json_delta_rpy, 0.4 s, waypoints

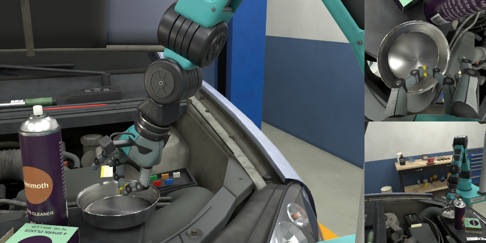R 370 332 939, 33 32 -89, 79 42 44, 0, tips 0 -8 121, 19 65 122, 0 5 122, -19 65 122. Camera -308 451 1240, 91 -31 -26, -32 -95 -1

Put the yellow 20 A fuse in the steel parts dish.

{"arm": {"position": {"x": 1.8, "y": 6.2, "z": -19.2}, "rotation": {"roll": 0.2, "pitch": 0.2, "yaw": -0.1}, "thumb": {"thumb_x": 0.0, "thumb_y": 24.5, "thumb_z": -15.9}, "index": {"index_x": 0.0, "index_y": -0.3, "index_z": 0.2}, "middle": {"middle_x": 0.0, "middle_y": -32.1, "middle_z": -25.7}, "ring": {"ring_x": 0.0, "ring_y": -0.3, "ring_z": 0.1}}}
